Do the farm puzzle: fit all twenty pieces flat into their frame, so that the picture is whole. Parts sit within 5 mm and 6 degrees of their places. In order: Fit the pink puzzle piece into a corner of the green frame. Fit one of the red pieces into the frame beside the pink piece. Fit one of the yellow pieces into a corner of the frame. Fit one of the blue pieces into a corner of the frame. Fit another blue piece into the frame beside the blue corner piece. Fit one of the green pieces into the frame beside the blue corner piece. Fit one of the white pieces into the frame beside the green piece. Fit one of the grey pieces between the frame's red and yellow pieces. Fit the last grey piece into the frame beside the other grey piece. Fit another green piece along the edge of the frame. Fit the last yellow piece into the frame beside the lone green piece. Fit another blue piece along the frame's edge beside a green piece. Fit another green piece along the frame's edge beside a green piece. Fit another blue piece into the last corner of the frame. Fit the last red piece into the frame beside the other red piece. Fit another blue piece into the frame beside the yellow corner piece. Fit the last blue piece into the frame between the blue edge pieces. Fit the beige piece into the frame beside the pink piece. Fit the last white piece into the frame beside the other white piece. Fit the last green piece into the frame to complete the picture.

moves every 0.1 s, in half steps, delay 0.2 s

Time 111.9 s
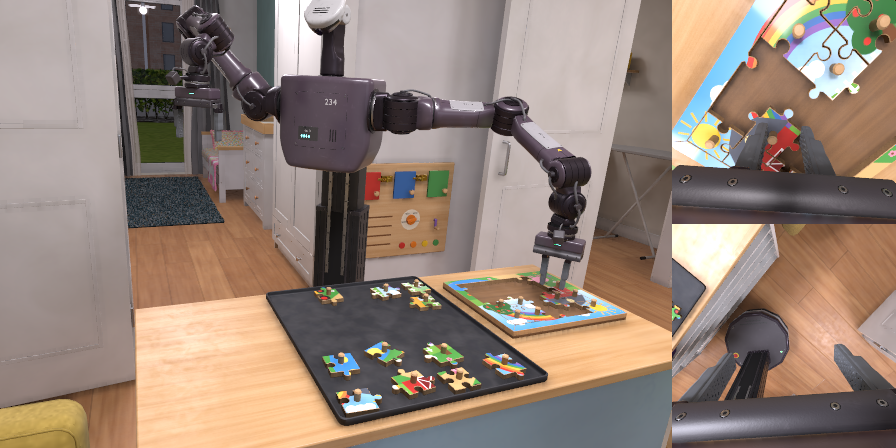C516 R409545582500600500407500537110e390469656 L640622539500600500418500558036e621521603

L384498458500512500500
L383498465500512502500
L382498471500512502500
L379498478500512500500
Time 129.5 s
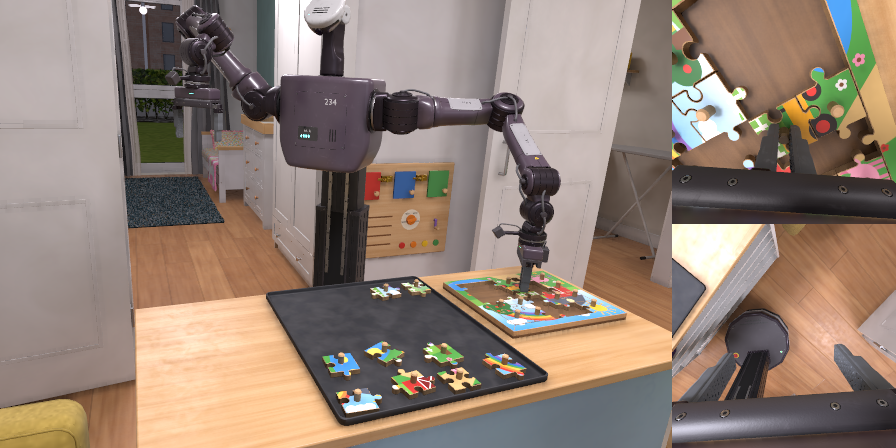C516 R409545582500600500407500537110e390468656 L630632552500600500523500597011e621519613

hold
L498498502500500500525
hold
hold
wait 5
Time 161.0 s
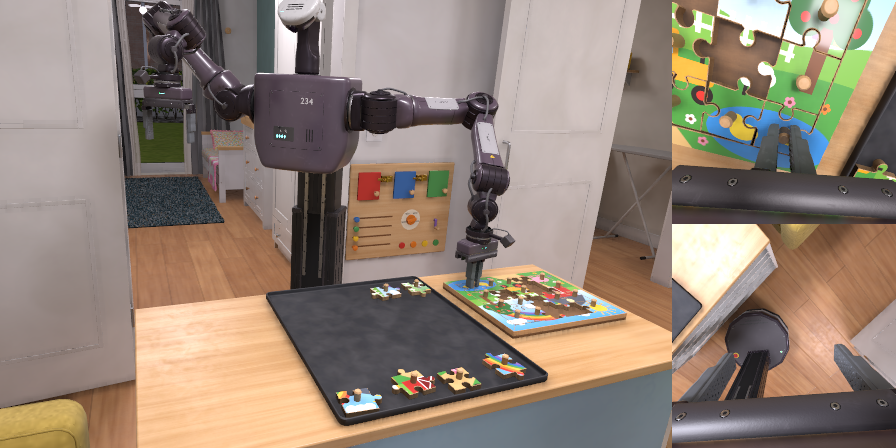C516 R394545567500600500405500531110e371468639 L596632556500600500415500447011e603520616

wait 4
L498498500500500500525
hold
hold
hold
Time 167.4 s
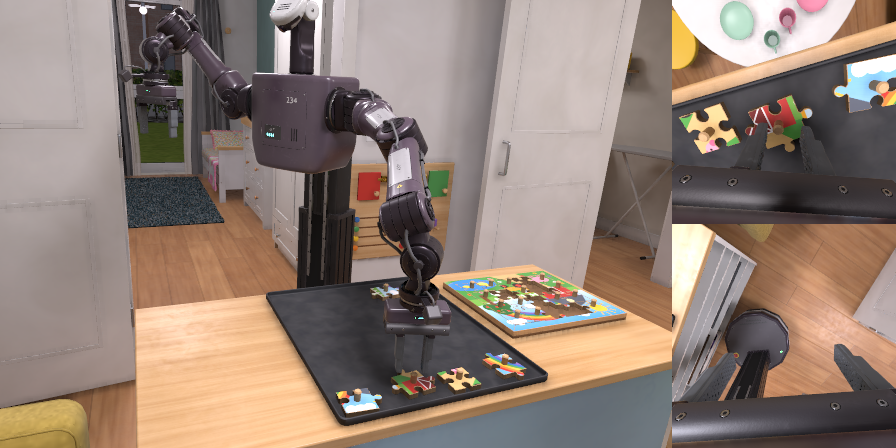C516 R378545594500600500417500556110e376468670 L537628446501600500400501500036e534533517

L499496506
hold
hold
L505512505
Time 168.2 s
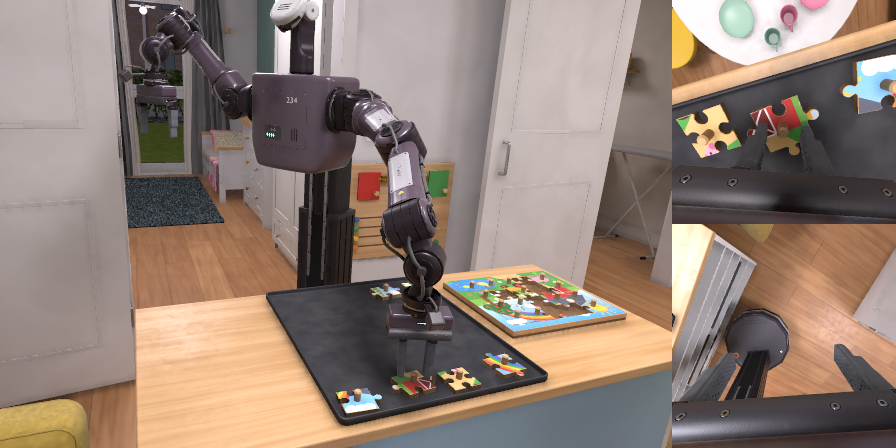C516 R378545594500600500417500556110e376468670 L538631446500600501400500500036e534535517

L501500506
hold
hold
hold
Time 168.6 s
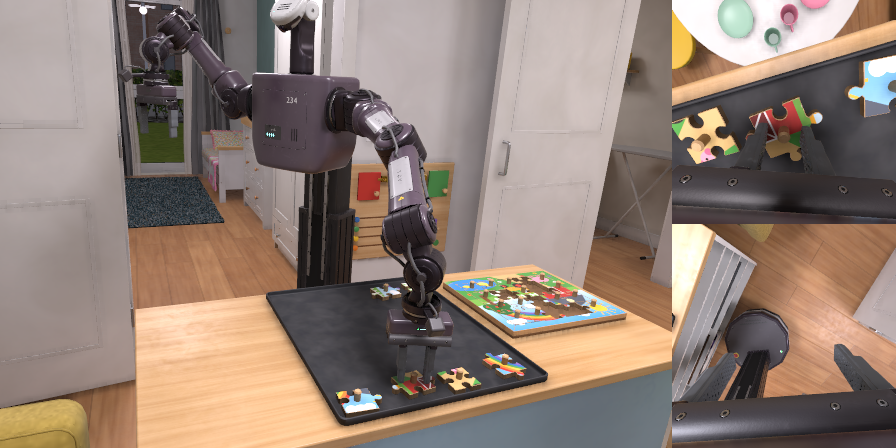C516 R378545594500600500417500556110e376468670 L538634446500600500400500500036e534536517

hold
hold
hold
L499476504
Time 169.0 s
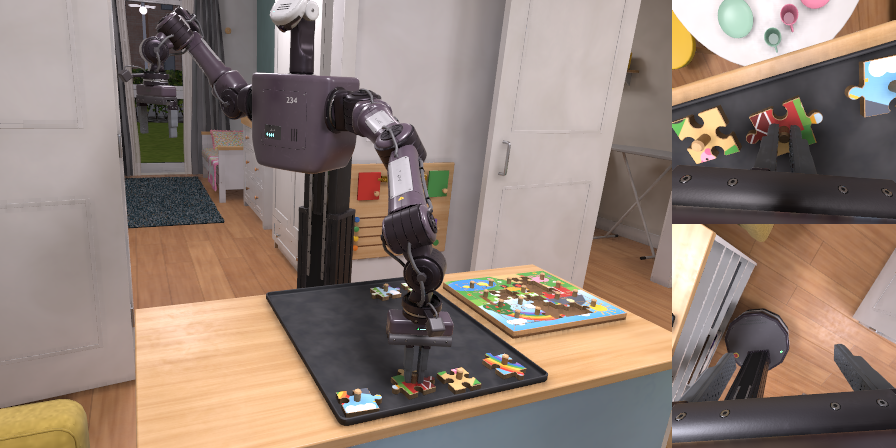C516 R378545594500600500417500556110e376468670 L538634446500600500400500500011e534536517

L501454508
L518440521
L533440541
L557456564500502500500
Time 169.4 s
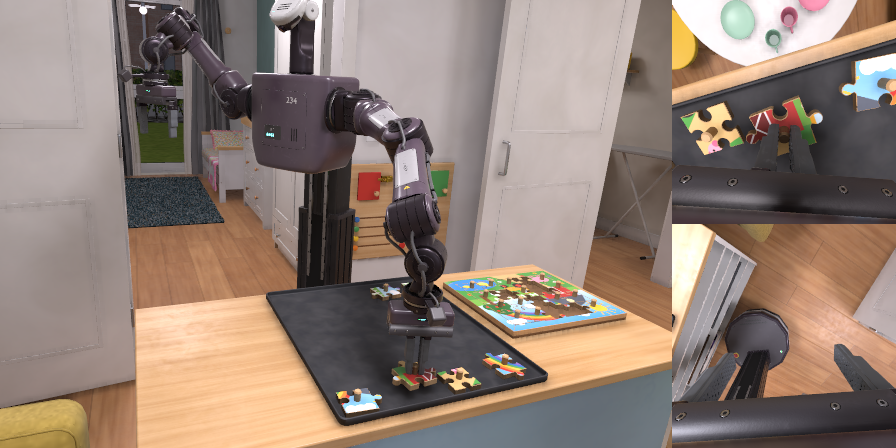C516 R378545593500600500417500556110e376468670 L539628447500600500400500501011e538533518

L575474583500504500500
L582488592
L582496592502504502500
L582498590
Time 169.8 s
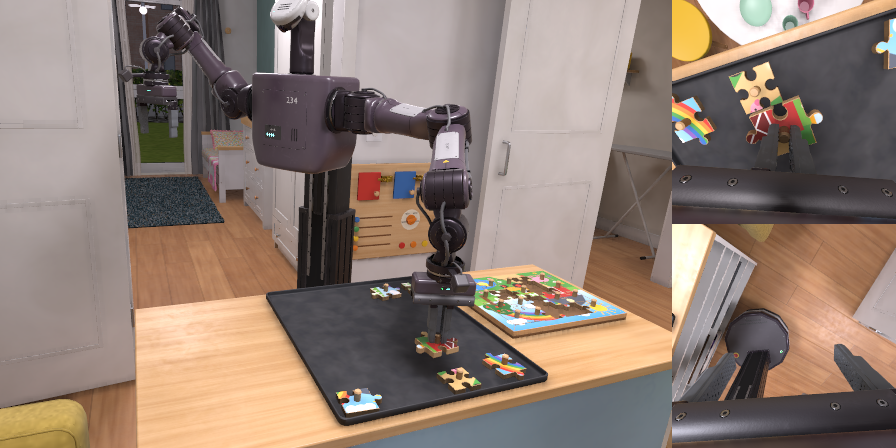C516 R379545594500600500417500556110e376468670 L553620462500600499400500502011e562525529

L582498590500502500500
L584498591500502500500e557502586
L584498593500504500500e550506591
L582500592e541500588
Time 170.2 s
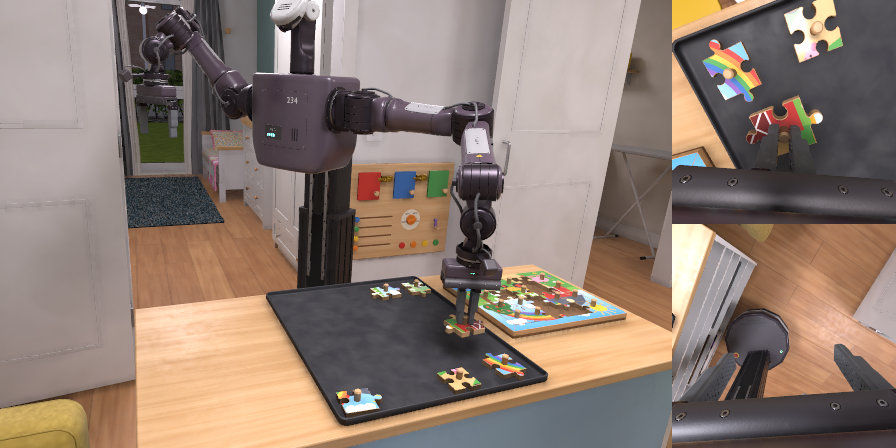C516 R378545594500600500417500556110e376468670 L571619481500600500400500504011e580524547

L584500591502502500500e531486578
L584498590502504500500
L584496590
L584498590500502500500
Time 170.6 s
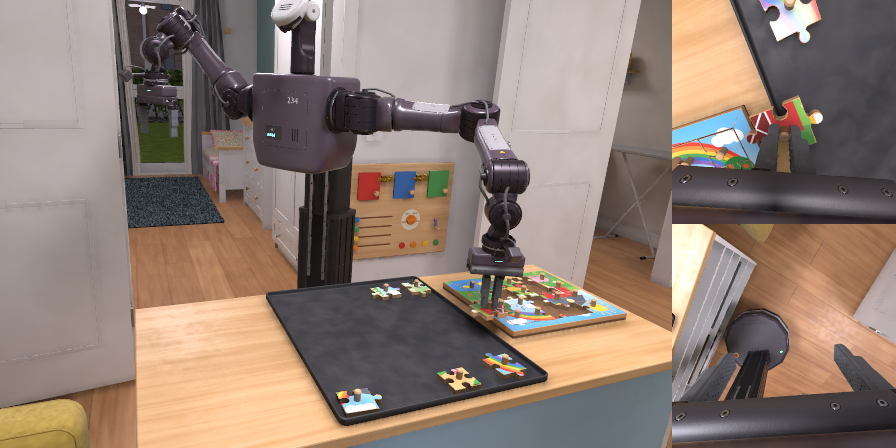C516 R378545594500600500417500556110e376469670 L590620501500600500400500507011e590523567

L584498591500502500500
L584498591500502500500e505488568
L584498590500504500500e501492557
L582500590
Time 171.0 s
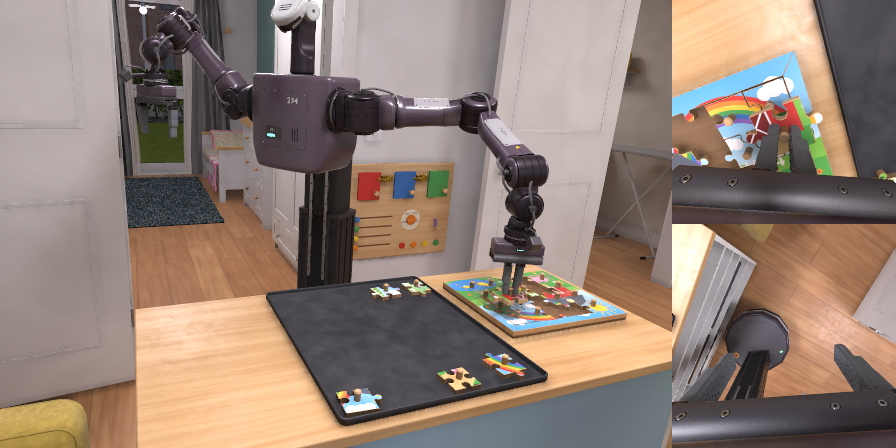C516 R378545594500600500417500556110e376468670 L609620521500600500400500509011e593519584

L584500591500502500500
L584498591500502498500
L581500588500502498500
L572506577500502500500
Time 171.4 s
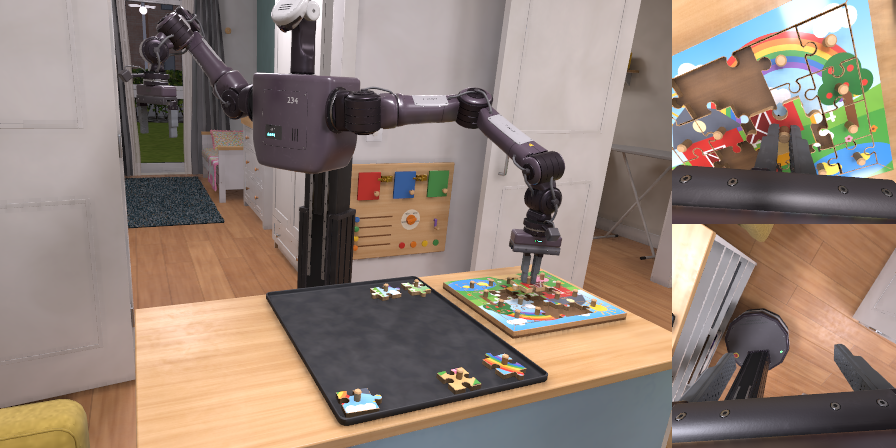C516 R378545594500600500417500556110e376468669 L628620541499600500401499511011e592516595

L557512562500502500500
L537516540
L520516523500502498500
L508508511
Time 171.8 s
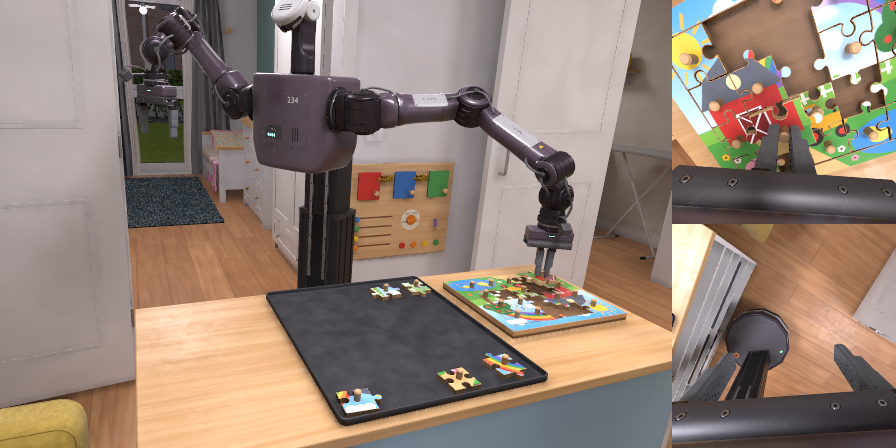C516 R378545594500600500417500556110e376468669 L642622556500600500401500513011e592516598

L503500506
hold
hold
hold
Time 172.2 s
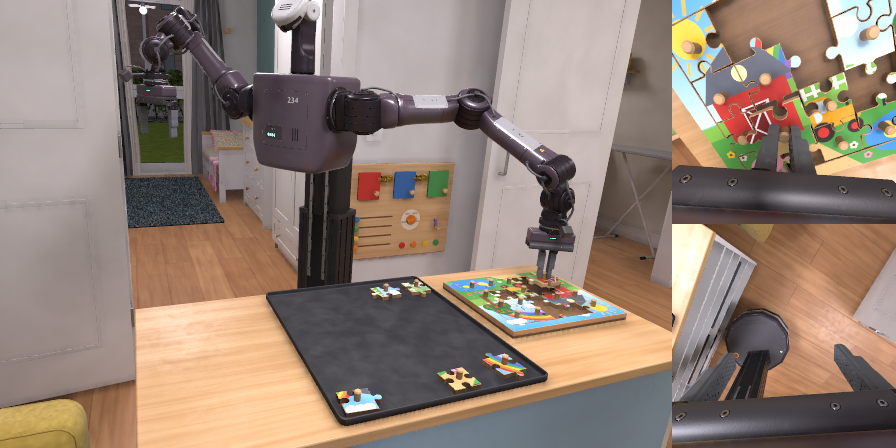C516 R378545594500600500417500556110e376468669 L644624558500600500401500513011e592517598

hold
L498500498
hold
L498500500
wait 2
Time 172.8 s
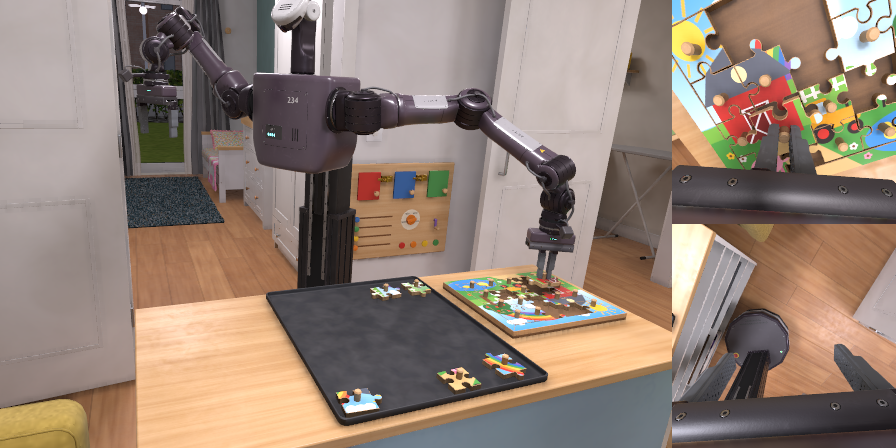C516 R378545594500600500417500556110e376468669 L644624557500600500401500513011e592517598

hold
L498502502
L498506502
L498508502
L499508504
L499510504500498502500
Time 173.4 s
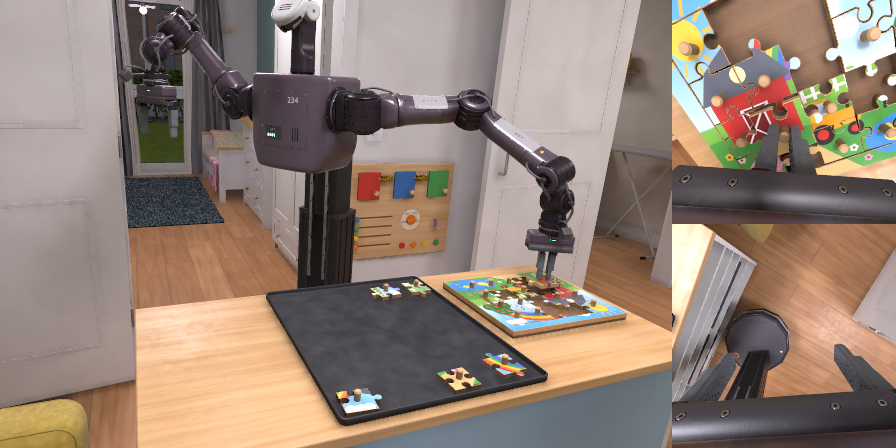C516 R378545594500600500417500556110e376468669 L644625557500600500401500513011e592518598

L498510502
L498510502500500500500
L498508502
L498508502
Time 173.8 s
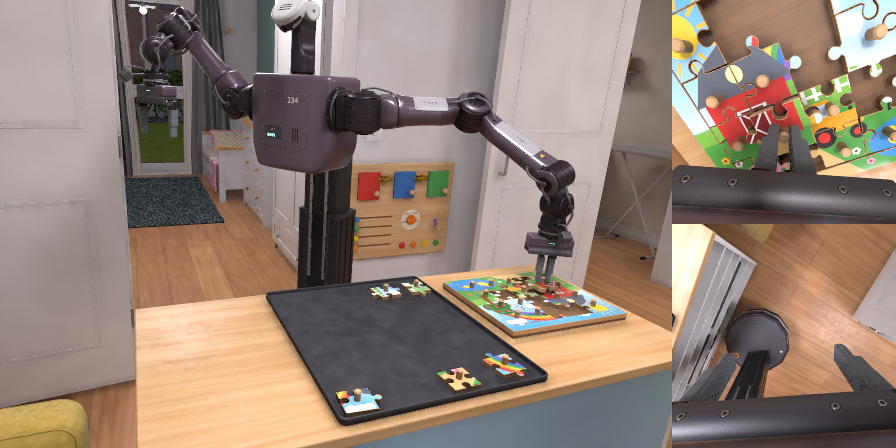C516 R378545594500600500417500556110e376468669 L644628558499600500401499512011e593520597

L498508502
L500510502
L500510502
L500510502
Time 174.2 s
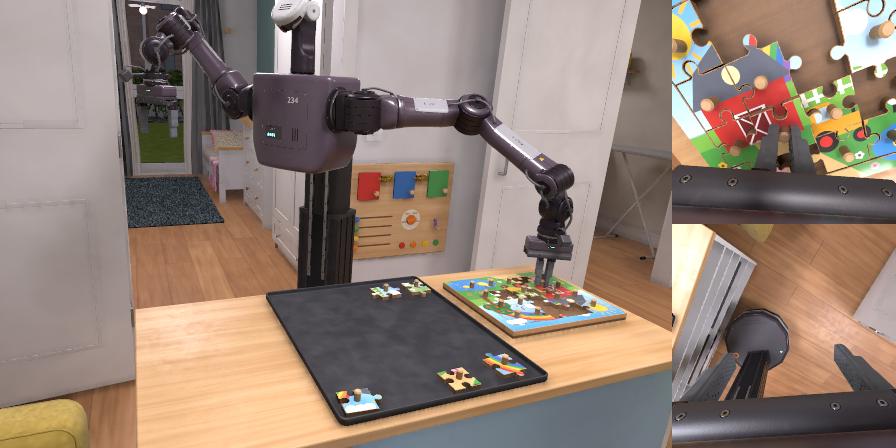C516 R378545594500600500417500556110e376468669 L644630558500600500401499513011e593521596

L498508502
L498504500
L498498502
hold
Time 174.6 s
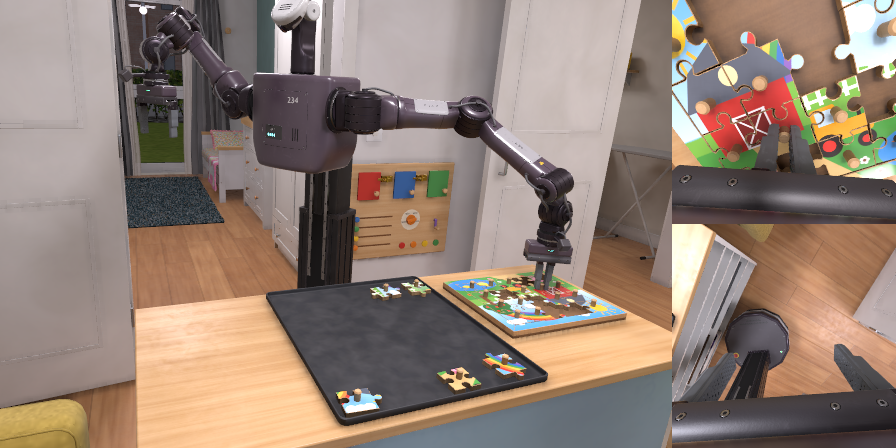C516 R378545594500600500417500556110e376468669 L644632558500600500401499513011e593522596

hold
hold
hold
hold
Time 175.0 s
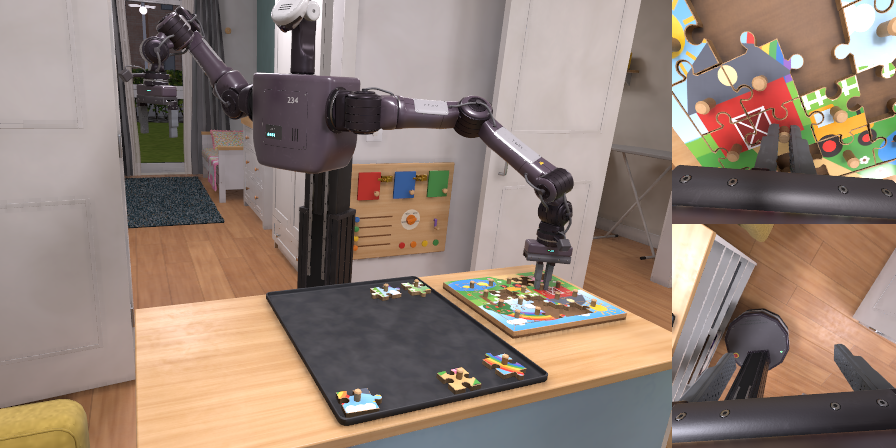C516 R378545594500600500417500556110e376468669 L644632558500600500401500513011e593522596

L498498500498500500525
hold
L498498502500500500500
L500498502
hold
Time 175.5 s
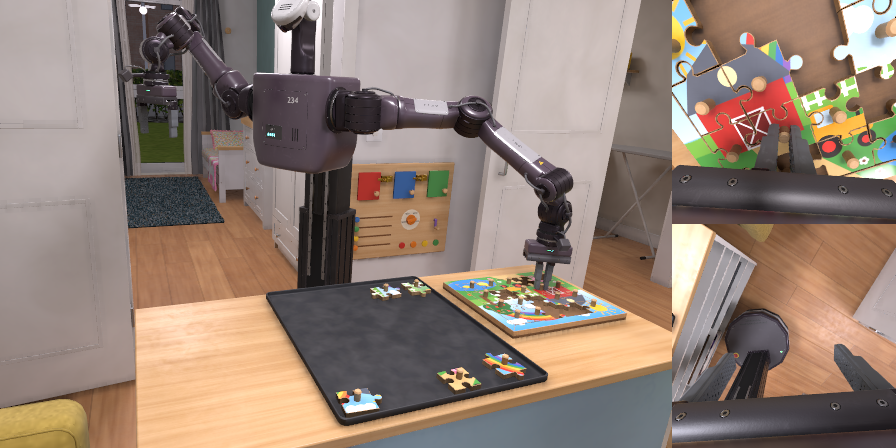C516 R378545594500600500417500556110e376468669 L644632558499600500401500513018e593522596

hold
L498494502
L498476502
L498454502
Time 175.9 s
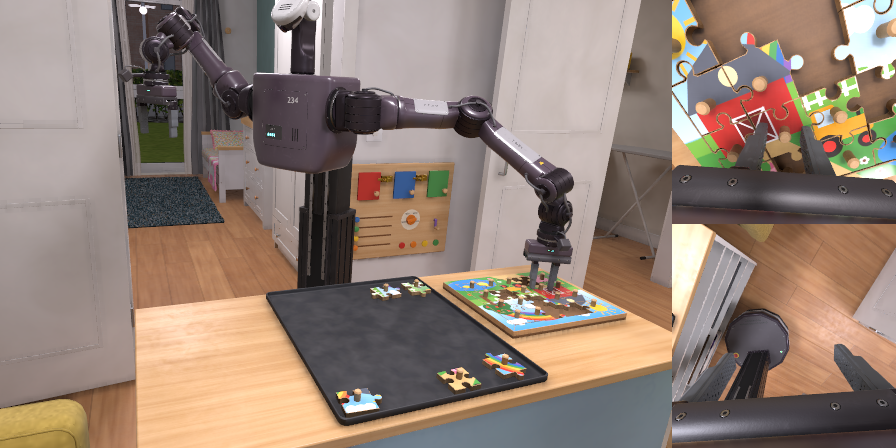C516 R378545594500600500417500556110e376468669 L644632558499600500401499513036e593522596

L501442504
L501442504
L498466502
L498490500
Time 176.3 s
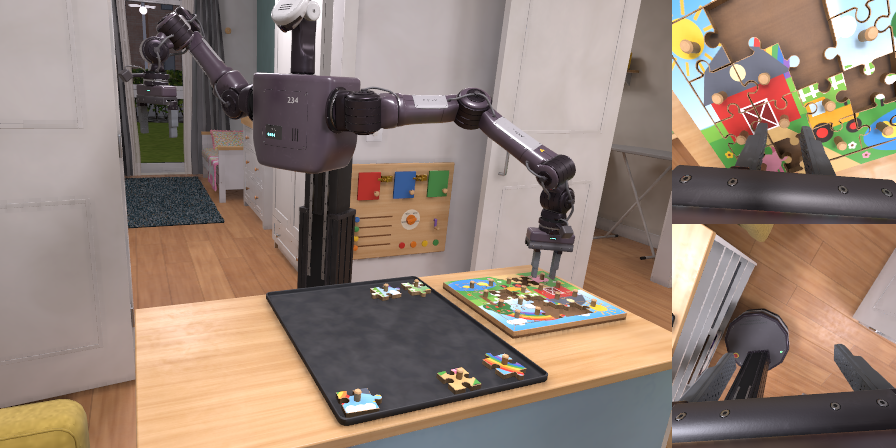C516 R378545594500600500417500556110e376468669 L644622558500600500401500513036e592517598

hold
hold
B501500498
B506497489
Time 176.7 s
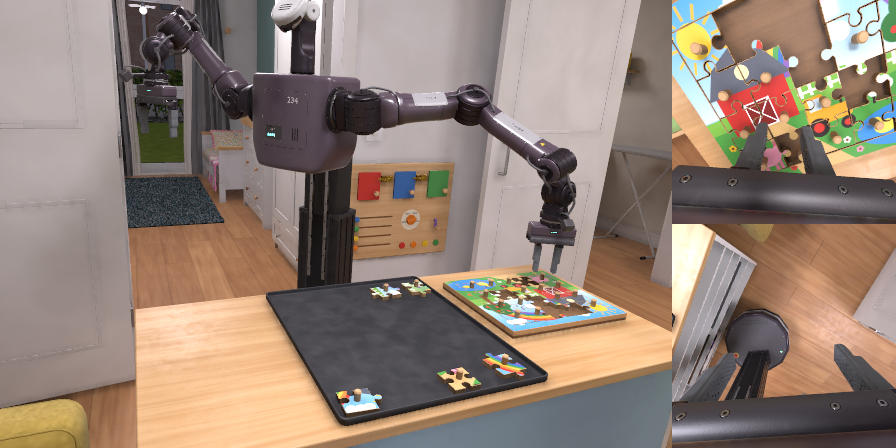C516 R379545594500600500417500556110e376468669 L644620558499600500401499513036e592514599

B513492472
B521486455
B527483443
L492494499 B529482439
